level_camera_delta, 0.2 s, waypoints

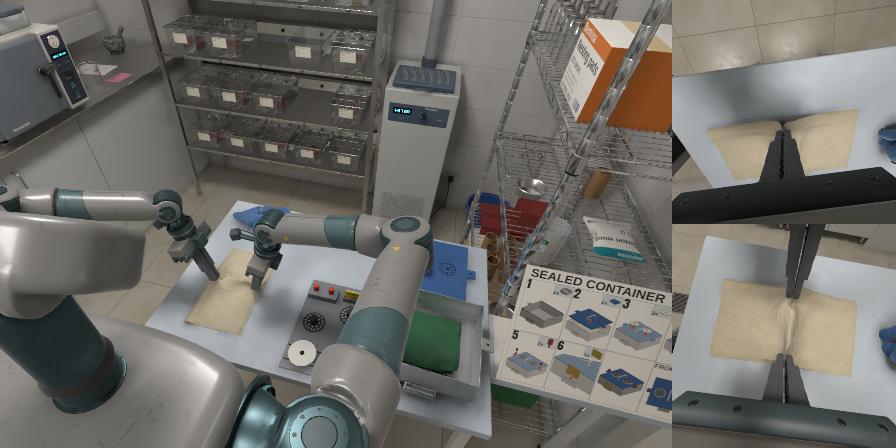R -215 875 690, -28 96 8, 25 0 97, 4. L -346 874 723, 28 96 -8, 25 0 97, 2. Base. Camera 912, 1 68 74, 100 -2 0

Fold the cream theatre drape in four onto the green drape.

R501476500500500500499 L499477500500500501501 B500500500
